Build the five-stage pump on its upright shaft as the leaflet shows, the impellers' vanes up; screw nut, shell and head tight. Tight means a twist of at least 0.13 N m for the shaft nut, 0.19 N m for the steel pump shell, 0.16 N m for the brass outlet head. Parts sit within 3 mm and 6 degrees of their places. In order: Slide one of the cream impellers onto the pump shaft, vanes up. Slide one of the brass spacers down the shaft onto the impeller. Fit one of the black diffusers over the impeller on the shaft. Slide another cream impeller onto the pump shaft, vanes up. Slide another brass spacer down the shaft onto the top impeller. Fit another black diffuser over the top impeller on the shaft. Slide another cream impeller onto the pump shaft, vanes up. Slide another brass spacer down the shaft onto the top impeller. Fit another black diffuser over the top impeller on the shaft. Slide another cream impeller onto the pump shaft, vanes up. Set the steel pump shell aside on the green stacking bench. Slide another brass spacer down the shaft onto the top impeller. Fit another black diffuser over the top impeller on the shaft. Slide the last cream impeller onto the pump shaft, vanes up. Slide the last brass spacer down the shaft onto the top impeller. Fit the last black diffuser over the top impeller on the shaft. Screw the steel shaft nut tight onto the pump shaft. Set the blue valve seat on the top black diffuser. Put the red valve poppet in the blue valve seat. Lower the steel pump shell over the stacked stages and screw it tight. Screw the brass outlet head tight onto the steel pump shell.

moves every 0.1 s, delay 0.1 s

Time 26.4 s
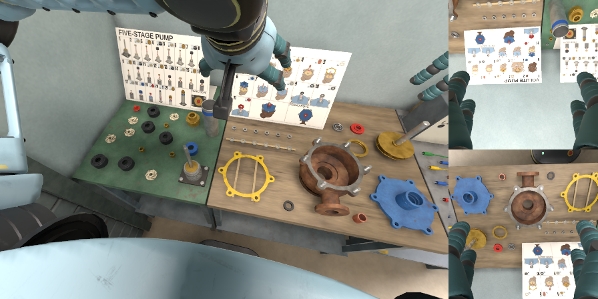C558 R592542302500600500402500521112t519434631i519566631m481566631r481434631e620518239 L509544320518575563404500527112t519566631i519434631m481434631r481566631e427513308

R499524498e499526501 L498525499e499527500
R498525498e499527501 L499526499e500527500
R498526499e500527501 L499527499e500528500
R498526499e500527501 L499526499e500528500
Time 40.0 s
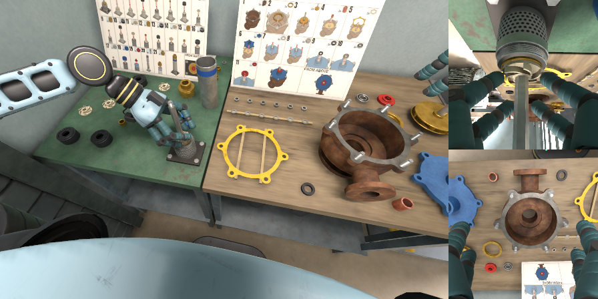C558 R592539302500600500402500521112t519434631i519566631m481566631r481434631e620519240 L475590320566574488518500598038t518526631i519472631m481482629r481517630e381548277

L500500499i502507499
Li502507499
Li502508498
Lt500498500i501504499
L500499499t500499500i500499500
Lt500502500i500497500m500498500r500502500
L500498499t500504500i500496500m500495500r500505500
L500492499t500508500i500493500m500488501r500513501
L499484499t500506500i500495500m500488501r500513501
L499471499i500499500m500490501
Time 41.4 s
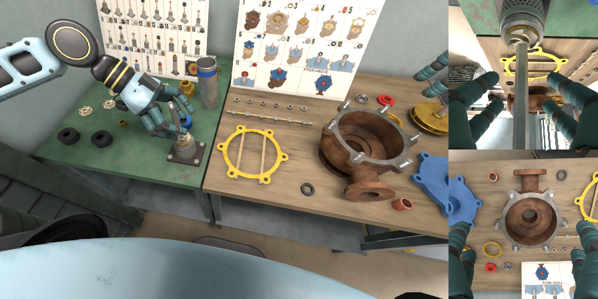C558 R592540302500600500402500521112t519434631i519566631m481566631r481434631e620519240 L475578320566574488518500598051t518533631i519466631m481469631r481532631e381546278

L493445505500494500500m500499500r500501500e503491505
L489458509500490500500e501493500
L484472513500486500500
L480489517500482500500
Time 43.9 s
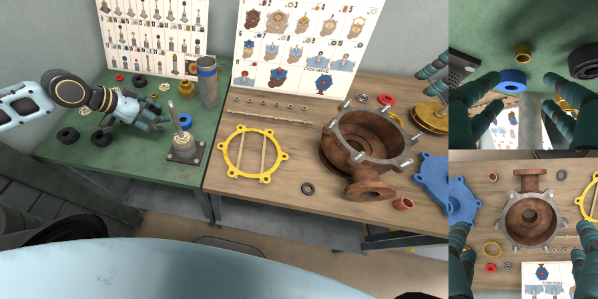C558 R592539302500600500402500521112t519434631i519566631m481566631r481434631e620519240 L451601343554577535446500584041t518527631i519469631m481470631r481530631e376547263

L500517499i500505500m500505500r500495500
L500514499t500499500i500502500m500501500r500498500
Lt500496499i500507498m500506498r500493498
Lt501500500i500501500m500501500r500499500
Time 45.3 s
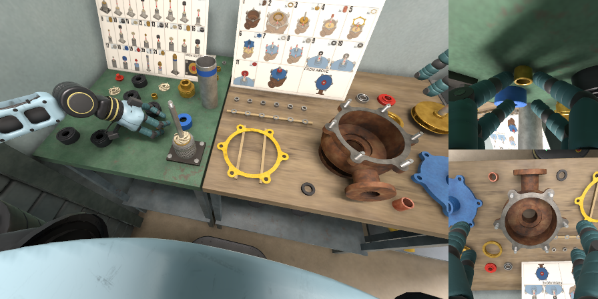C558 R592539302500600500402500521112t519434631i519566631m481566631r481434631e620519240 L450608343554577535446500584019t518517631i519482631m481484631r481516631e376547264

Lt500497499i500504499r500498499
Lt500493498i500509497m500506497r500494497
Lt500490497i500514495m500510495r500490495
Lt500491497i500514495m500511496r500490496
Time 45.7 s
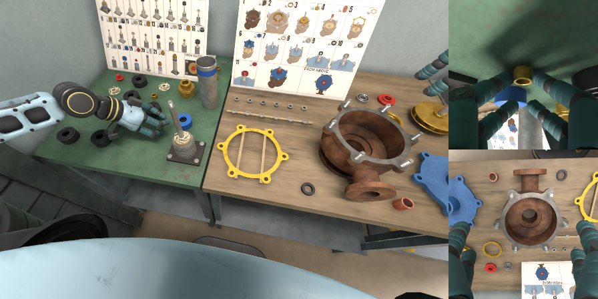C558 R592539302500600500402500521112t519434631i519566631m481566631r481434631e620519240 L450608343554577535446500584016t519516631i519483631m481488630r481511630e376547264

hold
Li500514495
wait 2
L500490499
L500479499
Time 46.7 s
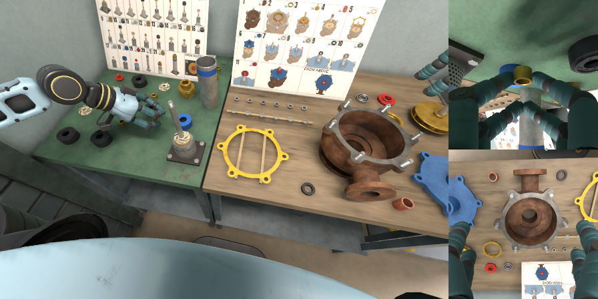C558 R592539302500600500402500521112t519434631i519566631m481566631r481434631e620519240 L451595343554577534447500585015t519515631i519484631m481494628r481507628e376547263

L516434485500512500500
L520435481500515500500
L525438477500519499500
L530442473500522499500
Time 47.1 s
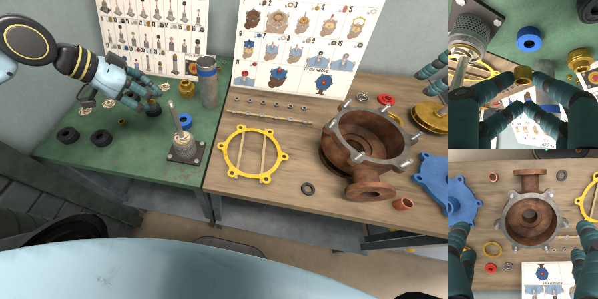C558 R592539302500600500402500521112t519434631i519566631m481566631r481434631e620519240 L456574338558577527458500591015t519515631i519484631m481494628r481507628e376545264

L533449471500524499500
L534456469500525500500e512490531
L532466471500524500500e512488528
L528475473500521499500
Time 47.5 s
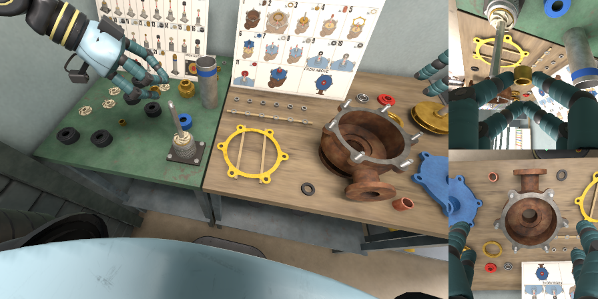C558 R592540302500600500402500521112t519434631i519566631m481566631r481434631e620519240 L467558328563577511483499599015t519515631i519484631m481494628r481507628e379543273

L522486479499517499500
L516494484499512499500
L509499491
L504500495500504500500
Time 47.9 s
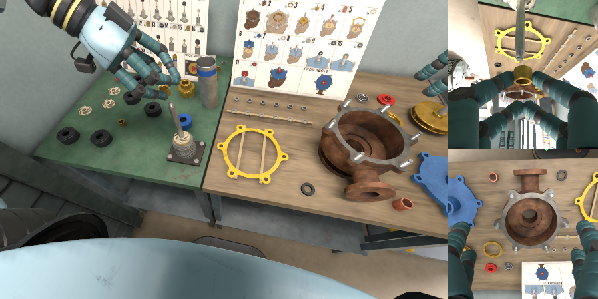C558 R592540302500600500402500521112t519434631i519566631m481566631r481434631e620519240 L474553321564577499501500600015t519515631i519484631m481494628r481507628e382540279

hold
hold
hold
L500502499
L501505498
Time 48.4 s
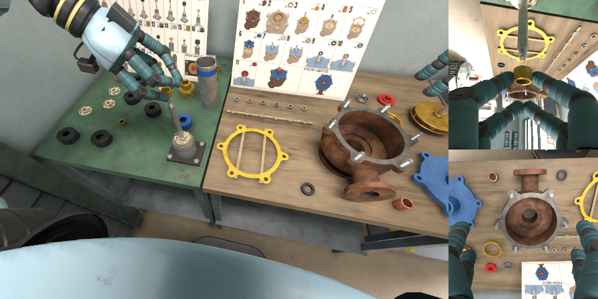C558 R592540302500600500402500521112t519434631i519566631m481566631r481434631e620519240 L475553321564577498504500600015t519515631i519484631m481494628r481507628e382540280

L500508498
L500510498
L500512499
L500513499
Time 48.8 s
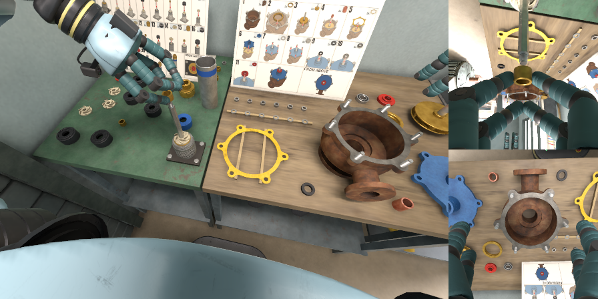C558 R592540302500600500402500521112t519434631i519566631m481566631r481434631e620519240 L475555320564577498504500600015t519515631i519484631m481494628r481507628e382541280

L500515499
L500518499
L500528499
L499537499
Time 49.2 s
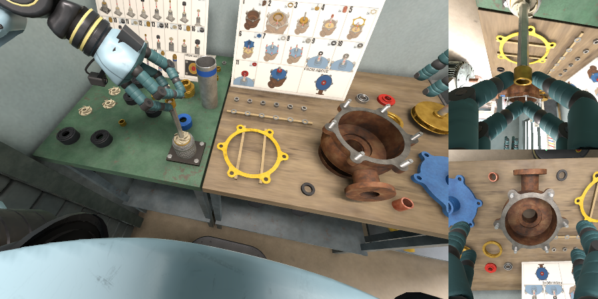C558 R592540302500600500402500521112t519434631i519566631m481566631r481434631e620519240 L475561320564577497504500600015t519515631i519484631m481494628r481507628e381542278

L500542499
L500542499
L500538499
L500535498
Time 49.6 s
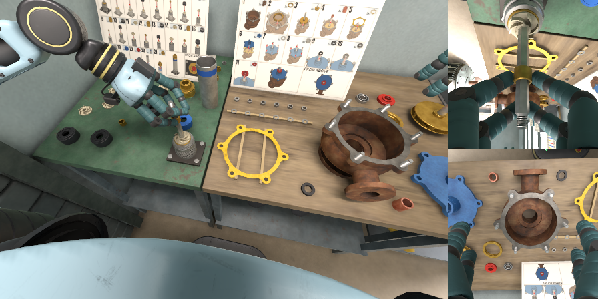C558 R592539302500600500402500521112t519434631i519566631m481566631r481434631e620519240 L475572321564577497504500600015t519515631i519484631m481494628r481507628e380544276

L500529499
L500525499
L500517499
L500512499
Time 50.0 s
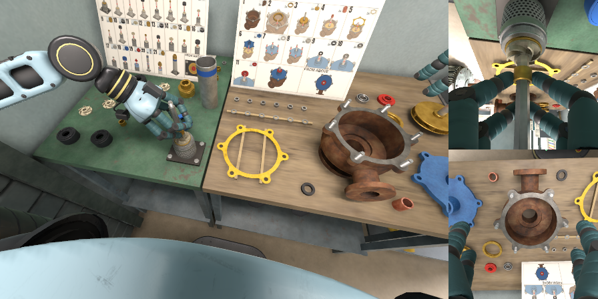C558 R592540302500600500402500521112t519434631i519566631m481566631r481434631e620519240 L475583321564577497504500600015t519515631i519484631m481494628r481507628e380546275

hold
hold
hold
R500500499 Lt500494498i500510497m500503499r500497499
L500499499t500498499i500503499m500501499r500499499
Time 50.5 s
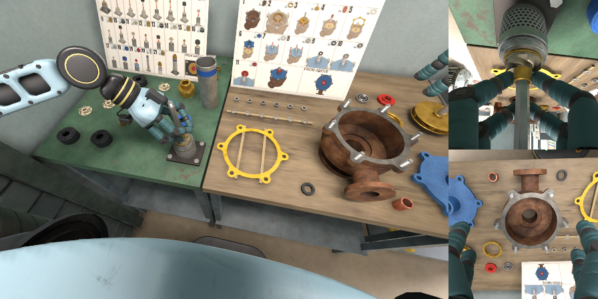C558 R592540302500600500402500521112t519434631i519566631m481566631r481434631e620519240 L475587321564577498504500600015t519515631i519484631m481494628r481507628e380547275

L500498499t500501500i500499500m500499500r500501500
L500496499t500503500i500497500m500497500r500503500
L500488499t500505500i500495500m500495500r500505500
L500479499t500518500i500483499m500479502r500520502
L500465499t500524501i500477500m500469503r500530503
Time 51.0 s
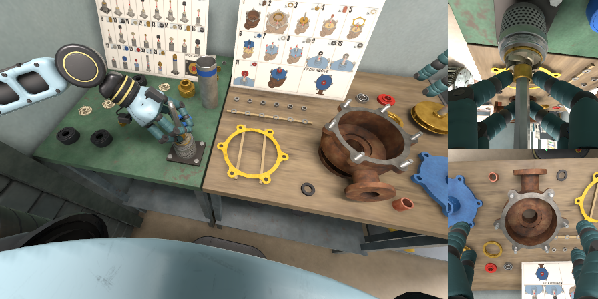C558 R592540302500600500402500521112t519434631i519566631m481566631r481434631e620519240 L475586321564577498504500600021t519518631i519481631m481491628r481509628e380546275

L500453499t500519500i500481500m500472502r500527502
L500444499i500489500r500518501
L500440499m500491500r500509500
L500444499
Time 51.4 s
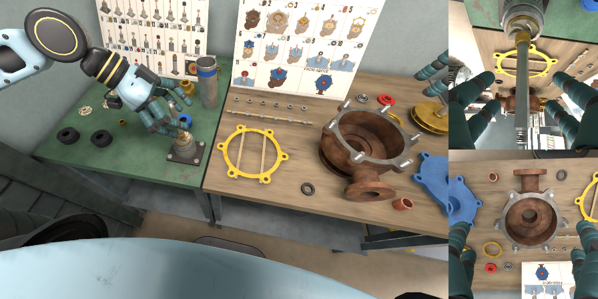C558 R592540302500600500402500521112t519434631i519566631m481566631r481434631e620519240 L475572321564577498504500600063t519540631i519460631m481463631r481537631e380544276

L498453501500499499500e505490509
L493467507500497499500e504490505
L486480516500495499500
L477495527500492500500
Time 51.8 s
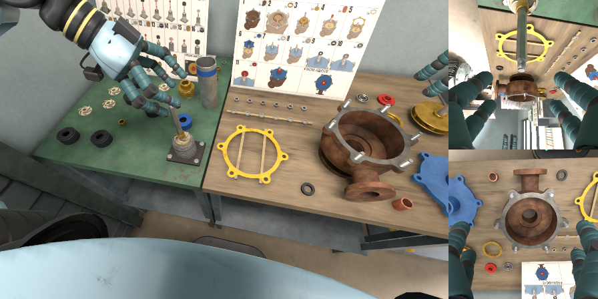C558 R592540302500600500402500521112t519434631i519566631m481566631r481434631e620519240 L475557321564577498503500600065t519541631i519459631m481460631r481540631e382541279

L470507536500489500500
L465519542500487500500
L463527545500486500500
L463534545500486500500
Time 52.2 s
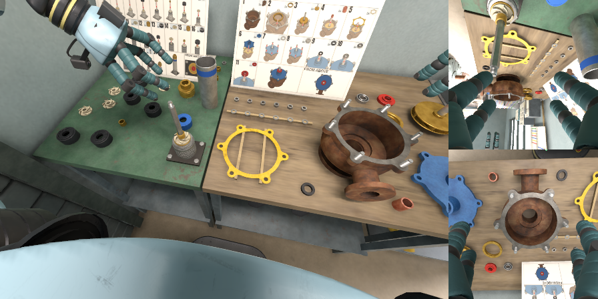C558 R592540302500600500402500521112t519434631i519566631m481566631r481434631e620519240 L466557332564576505492500600065t519541631i519459631m481459631r481540631e381542278

L463539544501486501500
L464544541501486501500
L466547539501487501500
L469551536501488501500
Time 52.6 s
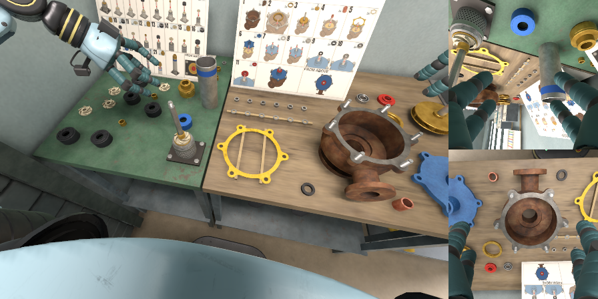C558 R592540302500600500402500521112t519434631i519566631m481566631r481434631e620519240 L455567346563576513478501598065t519541631i519459631m481459631r481541631e380544276

L472553533501489501500
L478553526501491501500
L483550519501493501500
L490542511
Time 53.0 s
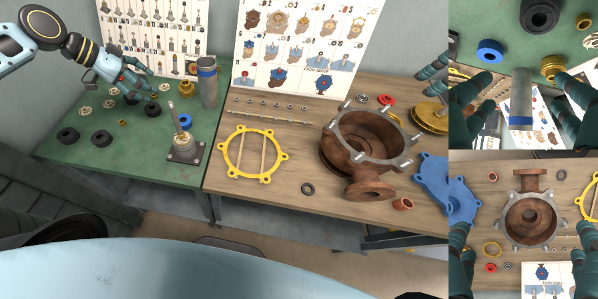C558 R592540302500600500402500521112t519434631i519566631m481566631r481434631e620519240 L445584359561576521466501594065t519541631i519459631m481459631r481541631e381546277

L494532506501497500500
L497519502
hold
L500502499
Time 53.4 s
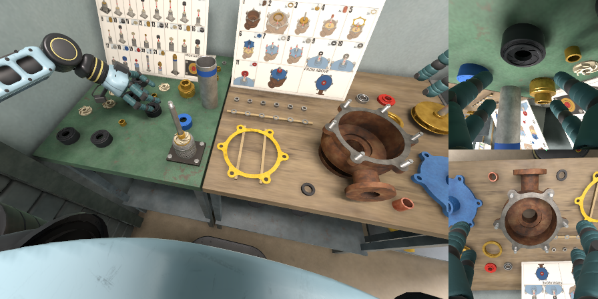C558 R592540302500600500402500521112t519434631i519566631m481566631r481434631e620519240 L441598363560576525462500592065t519541631i519459631m481459631r481541631e381548278

hold
hold
L501504498
L501509498500500501500
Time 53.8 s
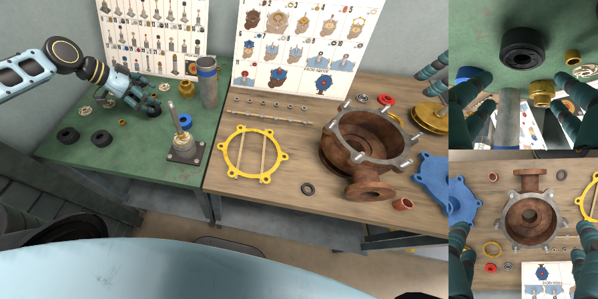C558 R592540302500600500402500521112t519434631i519566631m481566631r481434631e620519240 L441598363560576525461500592065t519541631i519459631m481459631r481541631e381548278

L501515498
L500518498
L500517499
L500514499
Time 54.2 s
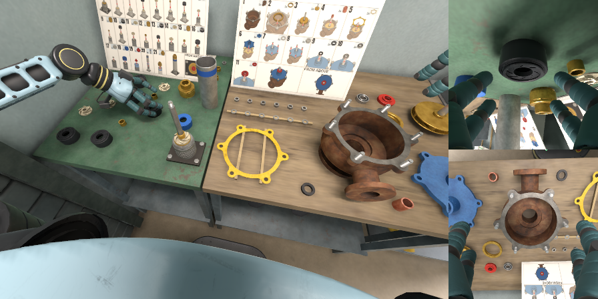C558 R592540302500600500402500521112t519434631i519566631m481566631r481434631e620519240 L441604363559577525461500592065t519541631i519459631m481459631r481541631e381549278

hold
L500503499
hold
hold
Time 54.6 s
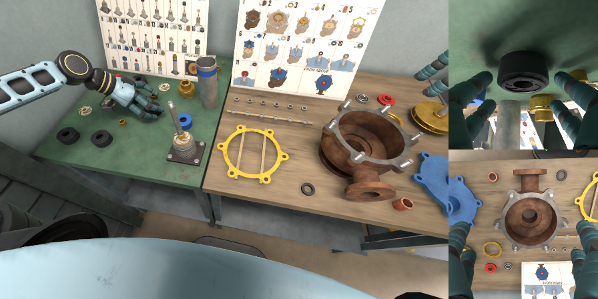C558 R592540302500600500402500521112t519434631i519566631m481566631r481434631e620519240 L441606363559577525461500592065t519541631i519459631m481459631r481541631e381550279

hold
Lt500488500i500512500m500512500r500488500
hold
Lt500488500i500512500m500512500r500488500
Lt500495500i500504500m500512500r500488500
Lt500498499i500505499m500502499r500498499
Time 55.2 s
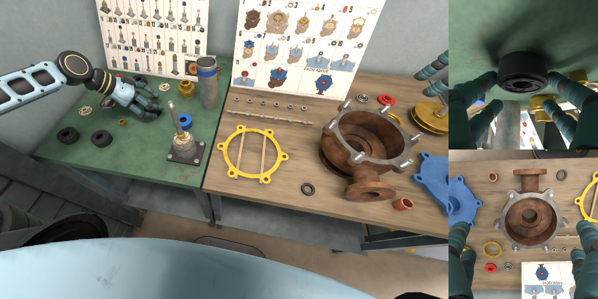C558 R592540302500600500402500521112t519434631i519566631m481566631r481434631e620519240 L441606363559577525461500592050t519532631i519466631m481468631r481532631e381550279

Lt500495499i500511498m500505498r500495498
Lt500494499i500513498m500505498r500495498
Lt500491499i500513498m500507498r500493498
hold
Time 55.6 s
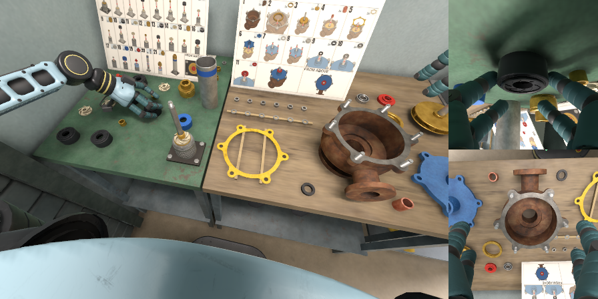C558 R592540302500600500402500521112t519434631i519566631m481566631r481434631e620519240 L441606363559577525461500592049t519532631i519466631m481475630r481525630e381550279

hold
Lm500501500r500499500
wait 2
L501490498
L502480496
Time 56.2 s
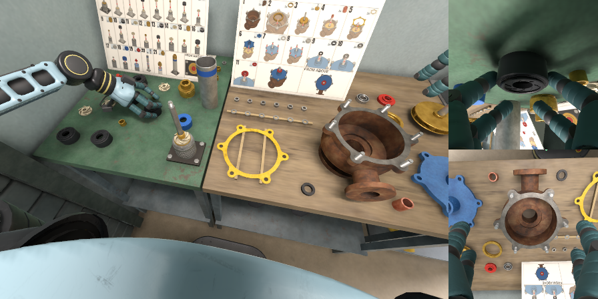C558 R592540302500600500402500521112t519434631i519566631m481566631r481434631e620519240 L441606363559577525461500592049t519532631i519467631m481480629r481520629e381550279

L507466491500502500500
L512457485500505500500
L518449478500507500500
L522446472500509500500
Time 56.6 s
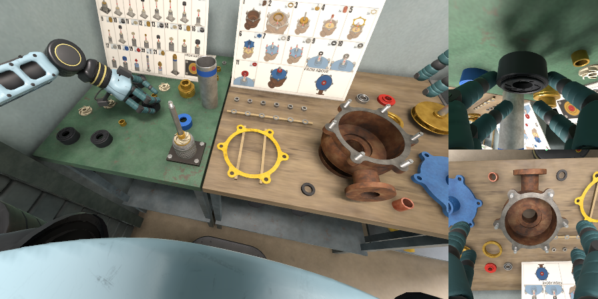C558 R592540302500600500402500521112t519434631i519566631m481566631r481434631e620519240 L443597360559577524463500593049t519532631i519467631m481480629r481520629e381548277

L526445467500510500500
L528446464499511500500
L530448462499512499500
L531449461499512499500
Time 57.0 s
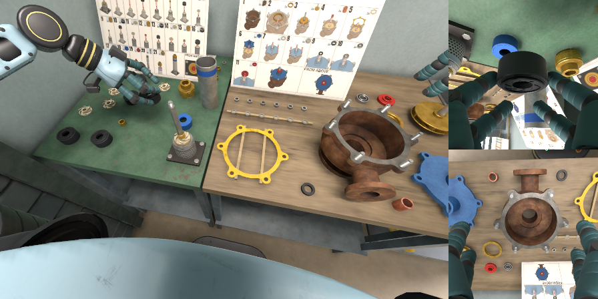C558 R592540302500600500402500521112t519434631i519566631m481566631r481434631e620519240 L450582352561577519471499596049t519532631i519467631m481480629r481520629e379546274

L532451460500513499500
L533452459500513500500e505490510
L534455458499513500500e507488512
L533459458499513500500
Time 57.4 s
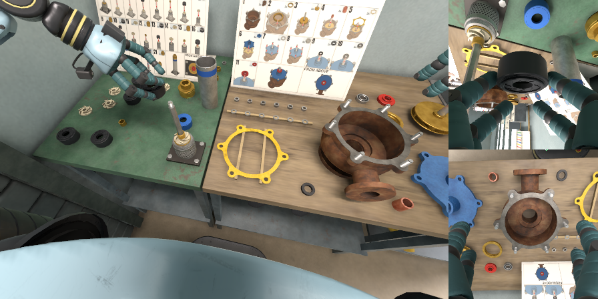C558 R592540302500600500402500521112t519434631i519566631m481566631r481434631e620519240 L460565339563577511483499599049t519531631i519467631m481480629r481520629e380544276

L530467461499512500500
L526476466499511499500
L520489475500508499500
L513500483500506499500
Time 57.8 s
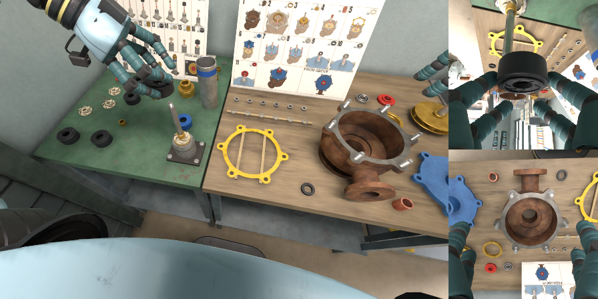C558 R592540302500600500402500521112t519434631i519566631m481566631r481434631e620519240 L471552325564577501498500600049t519531631i519467631m481480629r481520629e382540280

L507504490
hold
hold
hold
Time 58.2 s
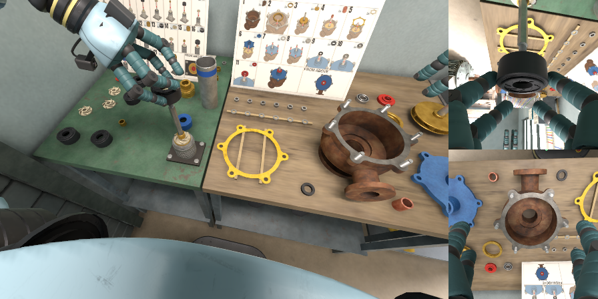C558 R592540302500600500402500521112t519434631i519566631m481566631r481434631e620519240 L475552321564577498503500600049t519531631i519467631m481480629r481520629e383540281

L500502499
L499505500
L499508500
L499511499
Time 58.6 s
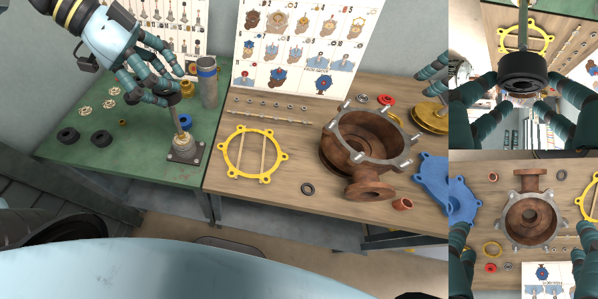C558 R592540302500600500402500521112t519434631i519566631m481566631r481434631e620519240 L475553321564577498504500600049t519531631i519467631m481480629r481520629e382540281

L499512499
L500513499
L500514499
L500518499
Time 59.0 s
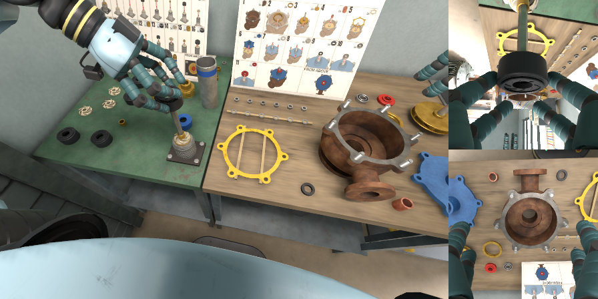C558 R592540302500600500402500521112t519434631i519566631m481566631r481434631e620519240 L475557321564577498504500600049t519531631i519467631m481480629r481520629e382541279

L500528499
L500538498
L499543498
L499544498
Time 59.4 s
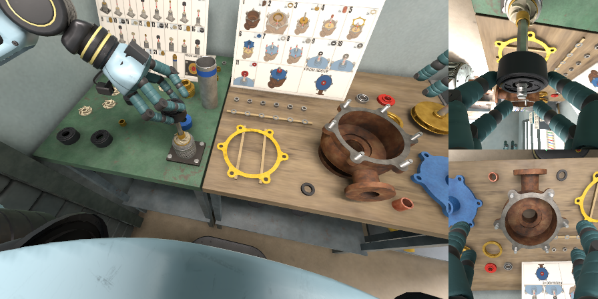C558 R592540302500600500402500521112t519434631i519566631m481566631r481434631e620519240 L475567321564576498504500600049t519531631i519467631m481480629r481520629e381543277

L499541499
L500538499
L500530499
L499524499
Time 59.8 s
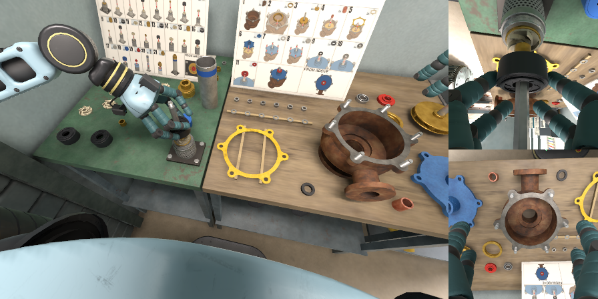C558 R592540302500600500402500521112t519434631i519566631m481566631r481434631e620519240 L475581321564576498504500600049t519531631i519467631m481480629r481520629e380546275

L499519498
L499517498
L500513499
L500508499
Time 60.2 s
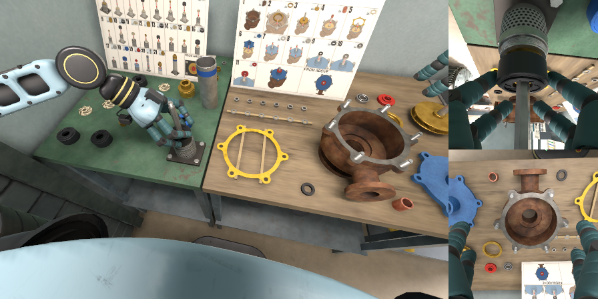C558 R592540302500600500402500521112t519434631i519566631m481566631r481434631e620519240 L475588321564576498504500600049t519531631i519467631m481480629r481520629e379547274

L500504499
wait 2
L500500499t500496499i500506499
Lt501500500i500499500
L500499499t500502500i500498500m500498500r500502500
L500496499t500504500i500496500m500495500r500505500
L500487499t500510500i500490500m500483501r500517501
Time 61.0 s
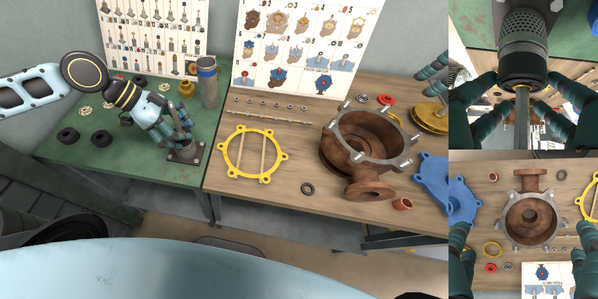C558 R592540302500600500402500521112t519434631i519566631m481566631r481434631e620519240 L475589321564577498504500600051t519533631i519465631m481480629r481520629e379547274

L500475499t500510500m500483502r500517502
L500459499t500504500i500496500m500485502r500515502
L500446500i500501500
L499434502
